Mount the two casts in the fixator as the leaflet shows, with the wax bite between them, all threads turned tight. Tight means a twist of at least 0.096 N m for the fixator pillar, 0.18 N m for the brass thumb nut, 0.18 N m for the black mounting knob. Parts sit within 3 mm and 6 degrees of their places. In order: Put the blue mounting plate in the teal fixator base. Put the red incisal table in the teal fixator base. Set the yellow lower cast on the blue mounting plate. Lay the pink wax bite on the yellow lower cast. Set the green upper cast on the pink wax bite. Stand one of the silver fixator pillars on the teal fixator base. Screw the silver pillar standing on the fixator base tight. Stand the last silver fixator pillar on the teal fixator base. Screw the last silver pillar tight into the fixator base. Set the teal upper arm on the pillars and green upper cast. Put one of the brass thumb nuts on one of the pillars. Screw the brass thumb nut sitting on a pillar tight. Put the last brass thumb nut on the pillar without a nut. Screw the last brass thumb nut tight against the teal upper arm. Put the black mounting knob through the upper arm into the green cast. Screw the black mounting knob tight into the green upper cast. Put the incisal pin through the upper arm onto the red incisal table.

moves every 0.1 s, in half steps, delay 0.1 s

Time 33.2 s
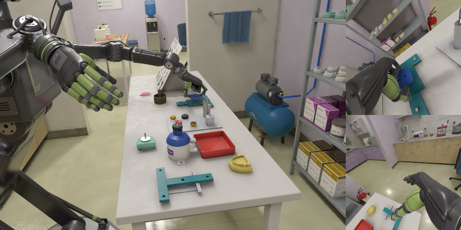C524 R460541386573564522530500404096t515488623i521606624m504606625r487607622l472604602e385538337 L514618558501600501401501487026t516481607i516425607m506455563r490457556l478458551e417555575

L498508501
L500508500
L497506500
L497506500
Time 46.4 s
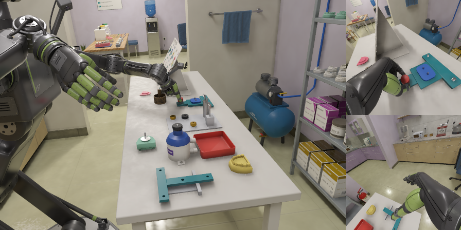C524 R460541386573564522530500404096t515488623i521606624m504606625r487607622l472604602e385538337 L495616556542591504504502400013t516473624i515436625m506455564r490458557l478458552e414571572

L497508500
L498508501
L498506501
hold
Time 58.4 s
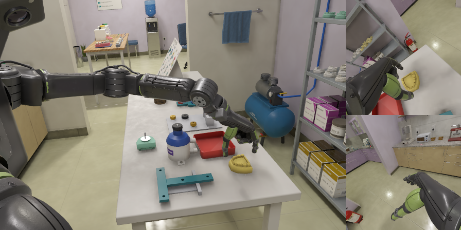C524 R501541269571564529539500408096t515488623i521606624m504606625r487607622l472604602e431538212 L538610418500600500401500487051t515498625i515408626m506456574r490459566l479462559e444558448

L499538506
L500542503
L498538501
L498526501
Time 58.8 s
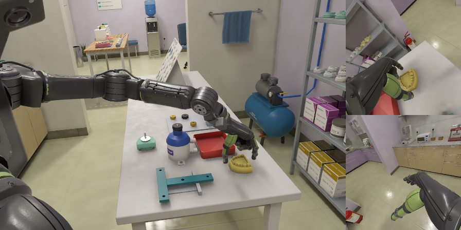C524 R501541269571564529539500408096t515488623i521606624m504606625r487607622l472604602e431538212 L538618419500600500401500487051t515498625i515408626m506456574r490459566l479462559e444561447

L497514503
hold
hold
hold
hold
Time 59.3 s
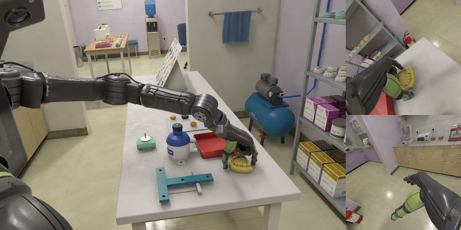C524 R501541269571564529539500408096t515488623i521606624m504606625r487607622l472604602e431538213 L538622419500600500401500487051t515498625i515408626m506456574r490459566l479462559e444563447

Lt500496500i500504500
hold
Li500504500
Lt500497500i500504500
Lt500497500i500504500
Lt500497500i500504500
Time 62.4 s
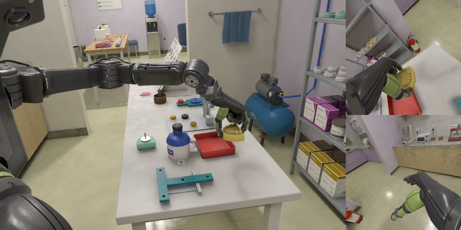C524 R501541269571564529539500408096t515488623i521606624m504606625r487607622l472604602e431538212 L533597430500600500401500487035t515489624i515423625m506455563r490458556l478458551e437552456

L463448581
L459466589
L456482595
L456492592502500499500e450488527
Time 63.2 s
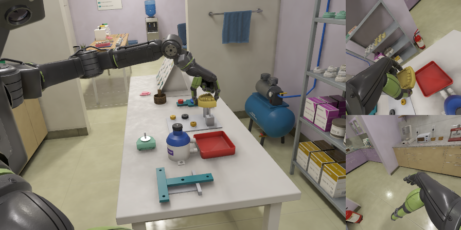C524 R501541269571564529539500408096t515488623i521606624m504606625r487607622l472604602e431538212 L517585465501600500401501487035t515489624i515423625m506455563r490458556l478458551e418546469

L499498498501500502500
hold
L497496497 B500501500
B498508500
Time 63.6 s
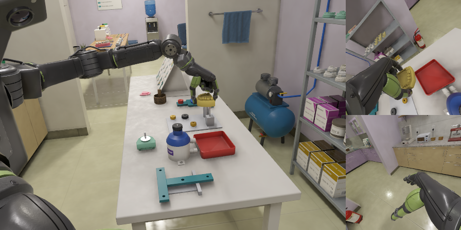C524 R501541269571564529539500408096t515488623i521606624m504606625r487607622l472604602e431538213 L517585466500600501401500487035t515489624i515423625m506455563r490458556l478458551e418546469

L497496500 B494520500
B491534500
B488545500
B486550501
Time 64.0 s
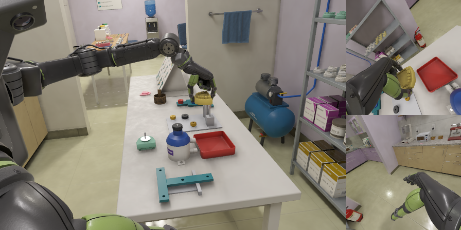C524 R498542275571564530538500408096t515488623i521606624m504606625r487607622l472604602e428538220 L514585472500600502401500487035t515489624i515423625m506455563r490458556l478458551e414546476

B486550501
B488546500
B490537500
B493524500
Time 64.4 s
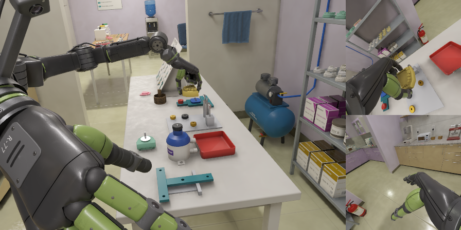C524 R488540299571564529539499408096t515488623i521606624m504606625r487607622l472604602e419538241 L504585496500600500401500487035t515489624i515423625m506455563r490458556l478458551e406546497

B497510500
B502506500
B506513500
B509526499
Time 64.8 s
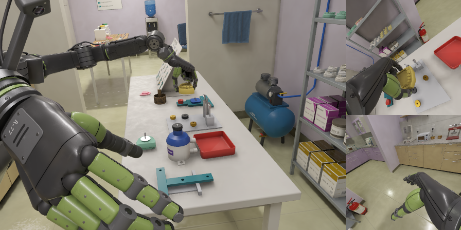C524 R486541304571564529539500408096t515488623i521606624m504606625r487607622l472604602e416538248 L502585501500600501401500487035t515489624i515423625m506455563r490458556l478458551e403546504

B512537499
B515547500
B517553500
B518556499
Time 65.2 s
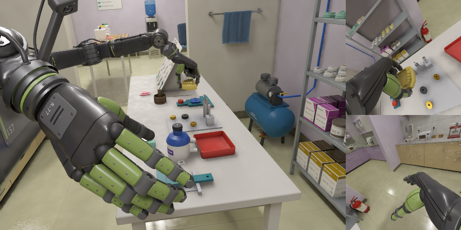C524 R489541320571564530539500408096t515488623i521606624m504606625r487607622l472604602e421538264 L505585517500600501401500487035t515489624i515423625m506455563r490458556l478458551e406546520

B518555498
B517552499
B516548500
B514542500
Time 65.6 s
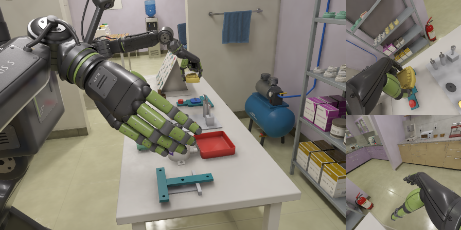C524 R494541346571564529538500408096t515488623i521606624m504606625r487607622l472604602e424538289 L511586542500600501401500487035t515489624i515423625m506455563r490458556l478458551e411546545

B511533499
B507523499
B503512500
hold
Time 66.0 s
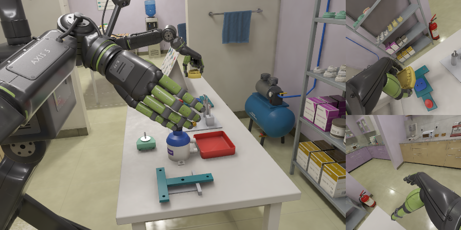C524 R497541362571564529538499408096t515488623i521606624m504606625r487607622l472604602e426538304 L514586559500600500401500487035t515489624i515423625m506455563r490458556l478458551e415546561

hold
hold
hold
hold
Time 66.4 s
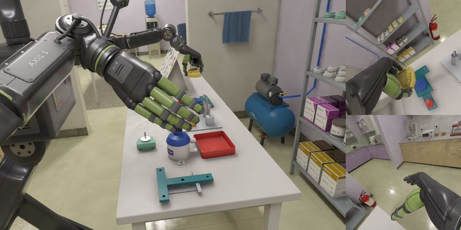C524 R496541360571564529538500408096t515488623i521606624m504606625r487607622l472604602e426538305 L513584557500600501401500487035t515489624i515423625m506455563r490458556l478458551e414546561

hold
hold
hold
hold
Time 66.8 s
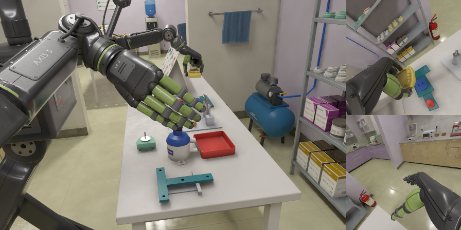C524 R497541362571564529538500408096t515488623i521606624m504606625r487607622l472604602e427538305 L514585559500600501401500487035t515489624i515423625m506455563r490458556l478458551e415546561

L497498497
L499514498
L497534500
L497554500
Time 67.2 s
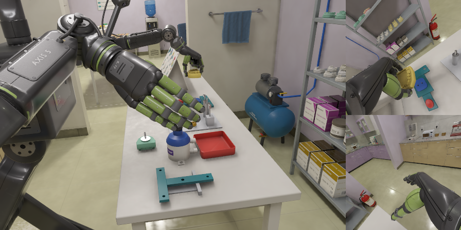C524 R497541362571564529538500408096t515488623i521606624m504606625r487607622l472604602e427538305 L514587558500600501401500487035t515489624i515423625m506455563r490458556l478458551e414546561

L499568498499498498500
L499576498
L499572498
L499558498
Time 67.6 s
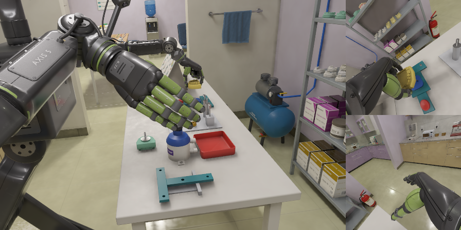C524 R497541362571564529538500408096t515488623i521606624m504606625r487607622l472604602e427538305 L514601558500600500401500486035t515489624i515423625m506455563r490458556l478458551e414551561

L499540498
L497520500
hold
hold
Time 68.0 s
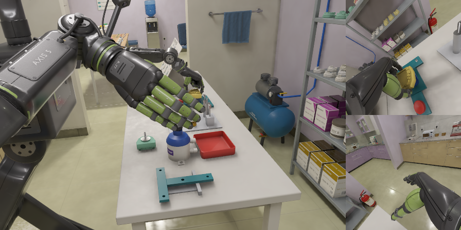C524 R497541362571564529538500408096t515488623i521606624m504606625r487607622l472604602e427538305 L514612558500600500401500487035t515489624i515423625m506455563r490458556l478458551e414555560

hold
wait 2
L497496497
L497494497
hold
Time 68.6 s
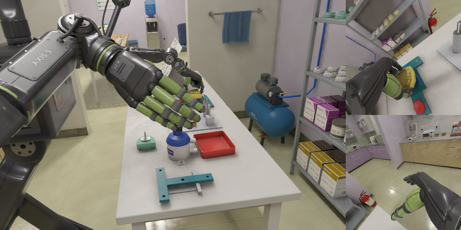C524 R497541362571564529538500408096t515488623i521606624m504606625r487607622l472604602e427538305 L513612558500600500401500487035t515489624i515423625m506455563r490458556l478458551e414555561

L499496498
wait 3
L497500500
L498502501500500503500
L500504500
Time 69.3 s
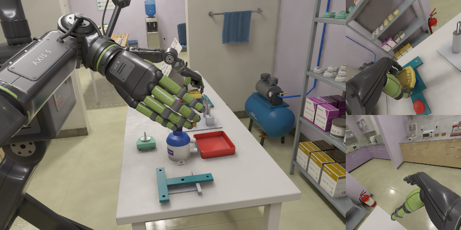C524 R497541362571564529538500408096t515488623i521606624m504606625r487607622l472604602e427538305 L513612558500600500401500487035t515489624i515423625m506455563r490458556l478458551e414555561

L500506500498500501500
L497508500
L499508498
L499506498
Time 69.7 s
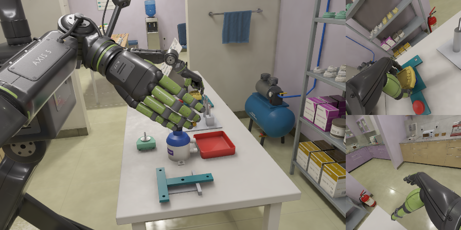C524 R497541362571564529538500408096t515488623i521606624m504606625r487607622l472604602e427538305 L514614558499600499401499486035t515489624i515423625m506455563r490458556l478458551e415556560

L499506498
L499508498
L499508498
L499504498
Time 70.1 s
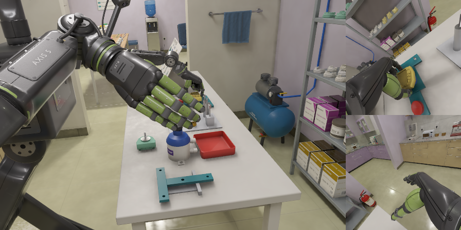C524 R497541362571564529538500408096t515488623i521606624m504606625r487607622l472604602e427538305 L514616558499600499401499486035t515489624i515423625m506455563r490458556l478458551e415556560

L499500498
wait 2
Lt501486499i501513498
Lt501500500i500501500
Lt500502500i500498500
Lt500504500i500496500
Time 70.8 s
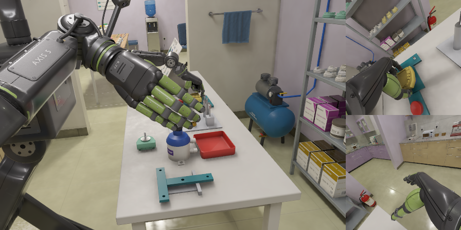C524 R497541362571564529538500408096t515488623i521606624m504606625r487607622l472604602e427538305 L514617558499600499401499486038t515491624i515422625m506455563r490458556l478458551e415557559

Lt500508500i500489500m500501503r500501502l500501501
L497498500i500489500m500500506r500501504l501503503
L497498500t500502500i500493500m500500506l501502505
Lm500500506r500501506
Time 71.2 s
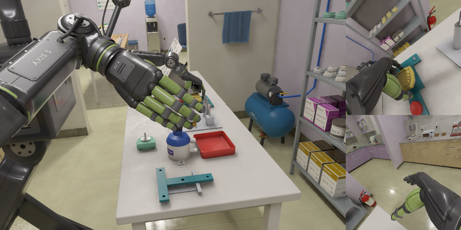C524 R497541362571564529538500408096t515488623i521606624m504606625r487607622l472604602e427538305 L514617558499600499401499487050t515499624i515410625m506456567r490459559l479461553e415557559

L497474500t500498500m500501505l500500502
L497432500m500501504r500501504l500500502e498470507
L497426500
L497460500r500500502l500500502
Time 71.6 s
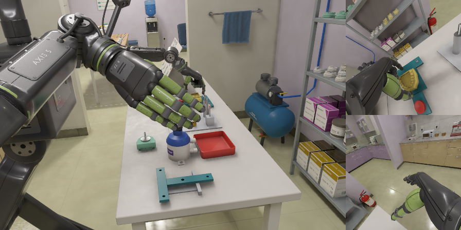C524 R497541362571564529538500408096t515488623i521606624m504606625r487607622l472604602e427538305 L514608558499600499401499486049t515497624i515410625m506457573r490460565l479461557e415554560

Ll500500502
hold
L499498498l500500501
L496490498500498500500t500497500i500504500
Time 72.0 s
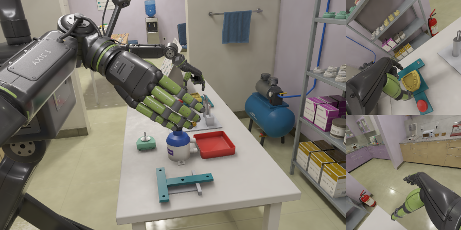C524 R497541362571564529538500408096t515488623i521606624m504606625r487607622l472604602e427538305 L514606558499600499401499486049t515497624i515410625m506457574r490460566l478461559e414552561

L490476500500494500500t501489500i501512500m500500498r500500498l501500499
L480474503500484500500t500495500i500505500m500499500r499500500l501500500
L465486505500472500500t500502500i500496500m500500501l500500501
L455494505500464500500r500500501l500500501
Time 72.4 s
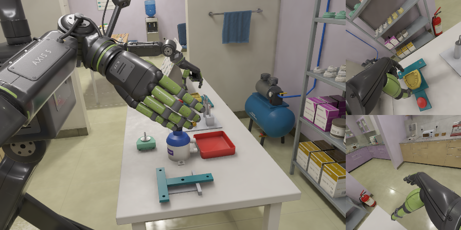C524 R497541362571564529538500408096t515488623i521606624m504606625r487607622l472604602e427538305 L511602558499600499403499477038t515490625i515417626m506456573r490460566l479461559e412551562

L454498506500462500500
L454500506501462502500
L454498506501462502500
L454498506500462500500
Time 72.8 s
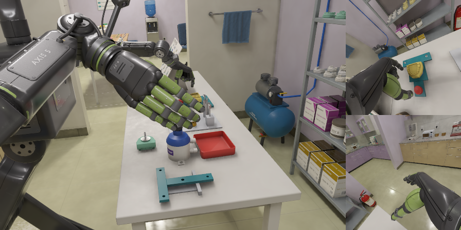C524 R496541362571564529538500408096t515488623i521606624m504606625r487607622l472604602e427538305 L501602560499600500413499450046t515495625i515411626m506457574r490460566l479461559e405550564

L454498506500462500500
L454498506498462501500
L452498508498462501500
L453498509500464500500
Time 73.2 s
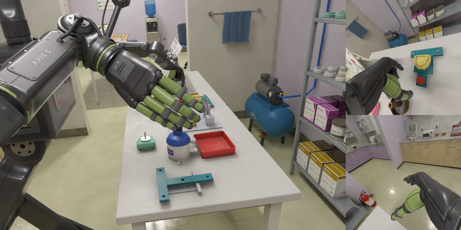C524 R497541362571564529538500408096t515488623i521606624m504606625r487607622l472604602e427538305 L491602562499600499431499427046t515495625i515411626m506457574r490460566l479461559e400549565

L455500511500464500500
L456500512501462502500
L456498512501462502500
L454498514500462500500
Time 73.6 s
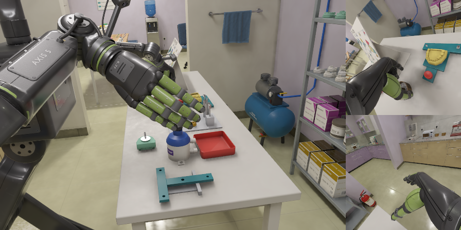C524 R497541362571564529538500408096t515488623i521606624m504606625r487607622l472604602e427538305 L481602564499600500455500411046t515495625i515411626m506457574r490460566l479461559e397548566

L456498515498462501500
L456498515498464501500
L457500517500464500500
L458498518500462500500
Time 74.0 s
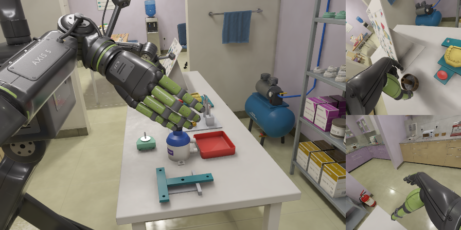C524 R497541362571564529538500408096t515488623i521606624m504606625r487607622l472604602e427538305 L471602568500600500482500402046t515495625i515411626m506457574r490460566l479461559e394548567

L459498520500462500500
L458498521500462500500
L458498521500464503500
L459498523500464503500
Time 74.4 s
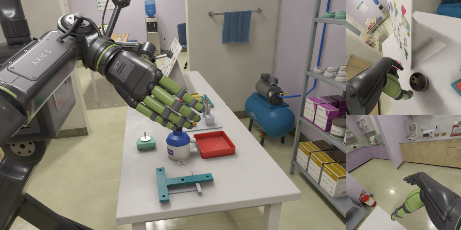C524 R497541362571564529538500408096t515488623i521606624m504606625r487607622l472604602e427538305 L462602573500600500511500401046t515495625i515411626m506457574r490460566l479461559e392547567

L460498524500462500500
L460500524500462500500
L462498526500462500500
L462498526500462500500
